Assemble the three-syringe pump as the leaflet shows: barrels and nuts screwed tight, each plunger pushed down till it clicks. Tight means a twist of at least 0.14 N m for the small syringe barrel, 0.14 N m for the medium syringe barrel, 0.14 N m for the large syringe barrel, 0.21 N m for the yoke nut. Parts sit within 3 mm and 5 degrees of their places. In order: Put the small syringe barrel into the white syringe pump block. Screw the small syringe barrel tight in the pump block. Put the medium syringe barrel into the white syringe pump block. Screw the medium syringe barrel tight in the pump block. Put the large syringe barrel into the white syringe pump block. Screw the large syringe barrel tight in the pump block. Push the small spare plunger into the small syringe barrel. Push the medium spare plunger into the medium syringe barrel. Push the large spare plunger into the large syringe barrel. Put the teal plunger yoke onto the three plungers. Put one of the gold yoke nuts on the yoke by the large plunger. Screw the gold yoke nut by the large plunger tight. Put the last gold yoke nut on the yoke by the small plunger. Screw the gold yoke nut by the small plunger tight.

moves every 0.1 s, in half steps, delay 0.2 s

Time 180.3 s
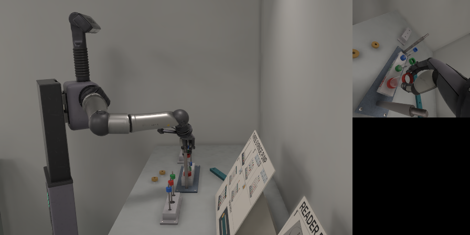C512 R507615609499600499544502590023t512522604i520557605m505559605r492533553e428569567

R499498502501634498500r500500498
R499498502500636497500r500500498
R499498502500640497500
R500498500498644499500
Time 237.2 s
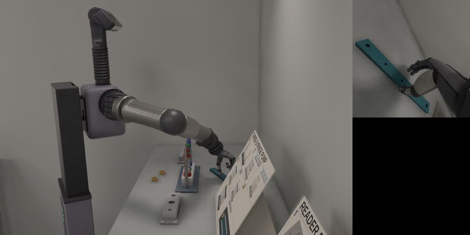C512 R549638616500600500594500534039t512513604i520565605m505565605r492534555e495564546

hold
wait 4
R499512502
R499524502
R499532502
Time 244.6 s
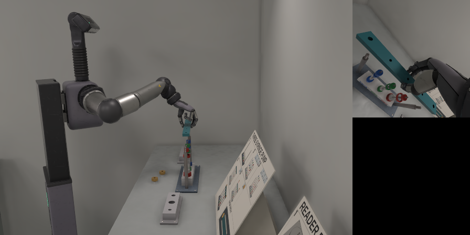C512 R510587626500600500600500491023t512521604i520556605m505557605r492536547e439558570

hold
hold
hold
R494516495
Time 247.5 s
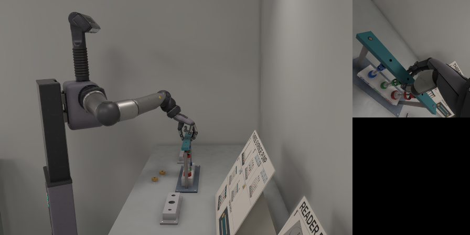C512 R509601624499600499599501489023t512521604i520556605m505557605r492536547e436559569

R499512502
R499512502
R499510502
hold
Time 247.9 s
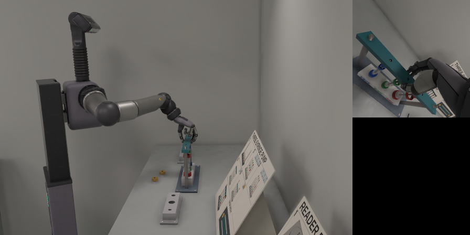C512 R509604624499600499599501489023t512521604i520556605m505557605r492536547e436559569

hold
R500498503
hold
hold
hold
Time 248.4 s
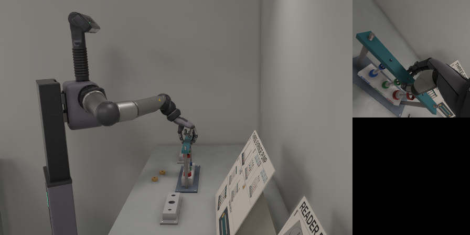C512 R509604624500600499599500489023t512521604i520556605m505557605r492536547e436559569

R499498502
hold
Rt500509498i499495499m501495499
Rt500502500i500499500m500499500
Rt500499500i500501500m500501500
R500500503t500498500i500502500m499503500
Rt500497500i500504500m500504500
Rt500496500i500505500m500505500r500500501
Rr500499504
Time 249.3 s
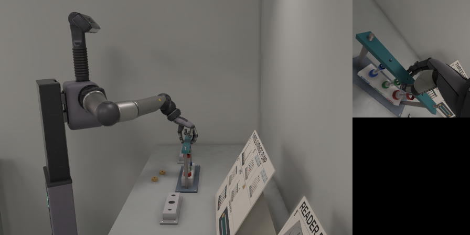C512 R509604624499600499599500489027t512519604i520558605m505558606r492536547e436559569

Ri500503500r500498505
Rr500498506
hold
Rr500500503
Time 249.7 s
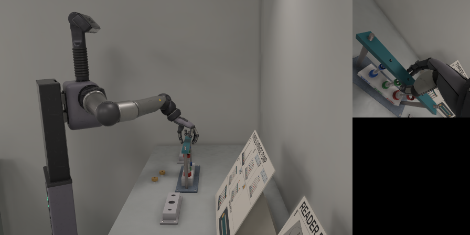C512 R509604624499600499599500489035t512515604i520563605m505563606r492535550e437559569

hold
hold
R496476502r500500501
R492458501498498499500t501498500i500502500m500502500
R482456500498486499500
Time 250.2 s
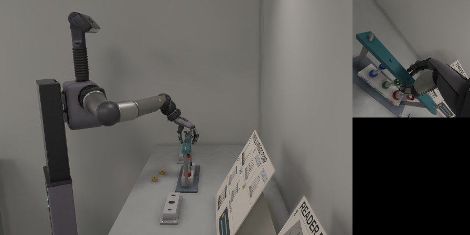C512 R509604624499600499599500489036t512515604i520564605m505563606r492534555e437559569

R469470499498472499500
R459482499501460498500
R453490496501456498500
R450494497501454498500
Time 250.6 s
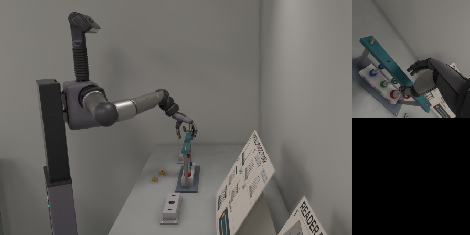C512 R506598624500600498600500495039t513513604i520565605m505565606r492534556e434560568

R450498499501454498500
R453502499501452498500
R455506500501452498500
R452518498500452500500
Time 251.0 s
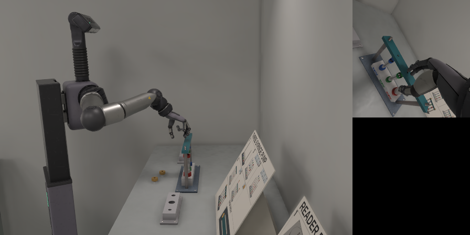C512 R499597623501600499598499521040t513513604i520565605m505565606r492534556e423563565

R449532498500452500500
R446554498500454500500
R446572498500454500500
R446588498499454502500
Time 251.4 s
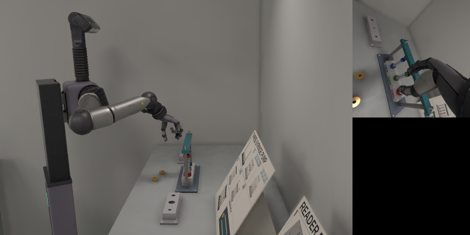C512 R491600623502600500588499547040t513513604i520565605m505565606r492534556e412566565

R449596498499452502500
R449600498499452502500
R450600497499454502500
R452596498499456502500
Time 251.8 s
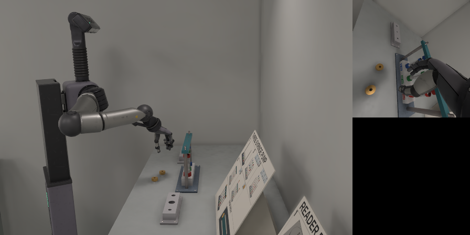C512 R482613622501600500573499569040t513513604i520565605m505565606r492534556e403567565

R457590497499458502500
R469576499500470500500
R482560500500482500500
R492538501
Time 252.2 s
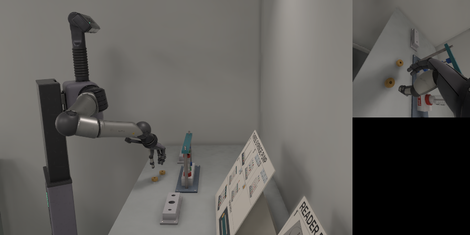C512 R474630622500600500553500585040t513513604i520565605m505565606r492534556e402566565

hold
hold
R500500503
hold
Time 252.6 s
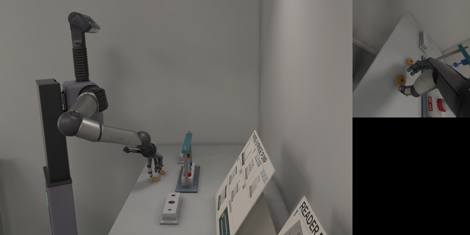C512 R471638621500600500546500589040t513513604i520565605m505565606r492534556e403567565

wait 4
R500512503
R500526503
R500534503
R500534503
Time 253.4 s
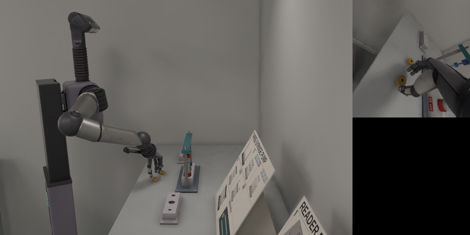C512 R471638621500600500546500589040t513513604i520565605m505565606r492534556e404567565

R499524502
hold
hold
R500500503t500505500i500496500m500495499
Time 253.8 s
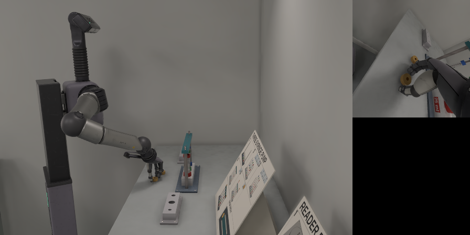C512 R471644622500600500546500589040t513513604i520565605m505565606r492534556e406567565

Ri500495500m500494499
Rt500505500i500495500
Rt500504500i500495500m500495500
Rt500504500i500495500m500496500
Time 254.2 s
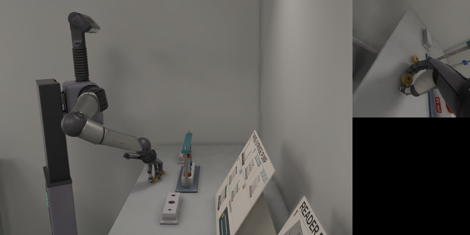C512 R471644622500600500546500589033t513516604i520562605m505562605r492534556e407567565

Rt500504500i500495500m500496500
Rt500504500i500495500m500496500
Rt500499500i500495500m500501500
Rt500503500i499499500m500499500
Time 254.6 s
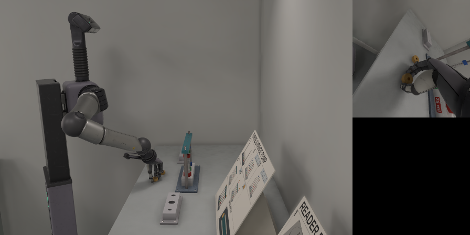C512 R471644622500600500546500589024t513520605i520556605m505557605r492534556e407567565

Rt500508498i499498499m500498499r500500499
Rt501511498i499498499m500496499r500500497
Rt500508498m500497499
Ri499496499m500496499
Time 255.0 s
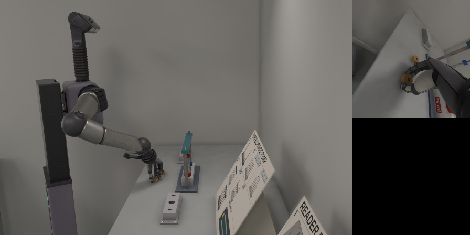C512 R471644622500600500546500589023t513520605i520555606m505556605r492534555e407567565

Rr500500498
Rr500500498
Ri500496499r500500498
Rt501508499r500500498
Rt501508498r500500498
Rr500500498
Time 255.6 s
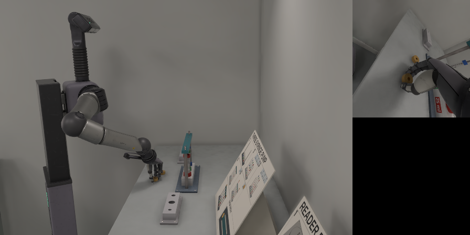C512 R471644622500600500546500589022t513521604i520555605m505556605r492534551e407567565

R500488503t501509498i499496499r500501498
R502466501e480502501
R498438496500492500500e469498502
R492410488500478500500e462498504
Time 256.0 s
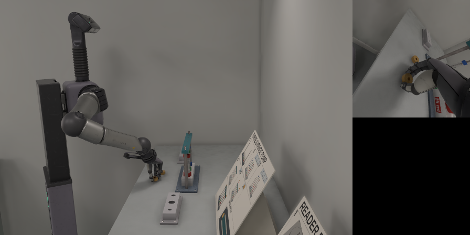C512 R471643622500600500546500589021t513521604i520555605m505556605r492535548e407567565

R490392478500466500500i499495499m500495498r499501499e465496504
R492382472500458500500t501510498e476500503
R503384466500456500500t501511497i499494498
R520390462500454500500
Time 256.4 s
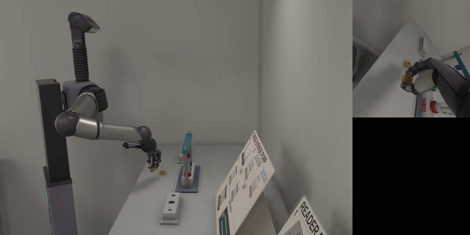C512 R470629619500600500535500594021t513521604i520555606m505556605r491535547e401567565

R541398456499454502500
R562406453499454502500
R576412449500454500500
R583416447500454500500
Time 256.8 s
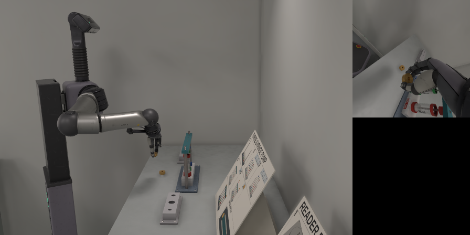C512 R474611612500600500509500600021t513522604i520555605m505556605r491536547e403566565

R587422448500454500500
R591430449500454500500
R597448452500456500500
R602468456500458500500
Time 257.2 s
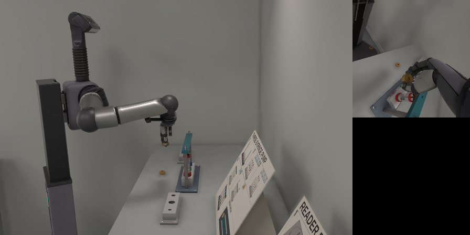C512 R487598603500600500483500599021t513522604i520555605m505556605r491536547e421563565

R587492467498466499500
R561512479497476500500
R530520489
R511516496
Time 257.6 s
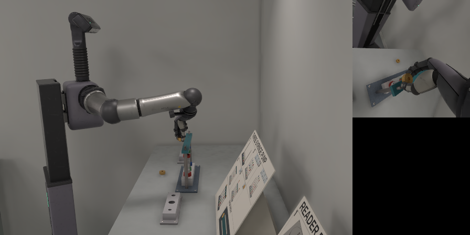C512 R503593595500600501461499592021t513522604i520555605m505556605r491536547e441558571

R501508498
hold
hold
hold
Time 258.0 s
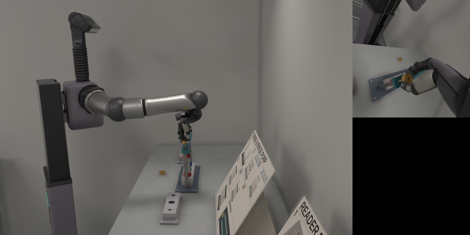C512 R506595594500600500458500591021t513522604i520555605m505556605r491536547e445557573

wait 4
R499500502
R496504502
R496508502
R496512502
R499512502
R499512502
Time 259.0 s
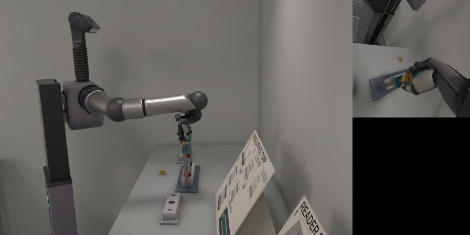C512 R505596594500600500458500591021t513522604i520555605m505556605r491536547e445557573

R499512502
R499512502
R499512502
Rt500510498i500495499m500495498
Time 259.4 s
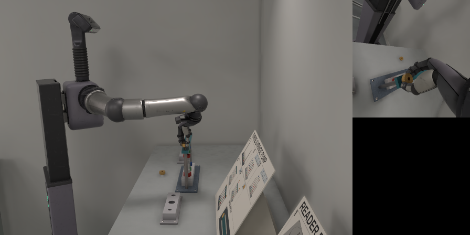C512 R505598594500600500458500591021t513522604i520555605m505556605r491536547e445557573

hold
R499502502
hold
R499498502
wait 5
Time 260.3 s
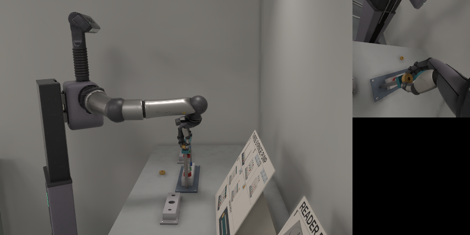C512 R505600594500600500458500591021t513521604i521555605m505556605r491536547e445557573

R500500503
R500500503500504500500t500512497m500495498
R500500503500522500500
R500500503500548500500i499495498
R502500501500584500500t501512497
R500500500498614499500
R500500500500634500500
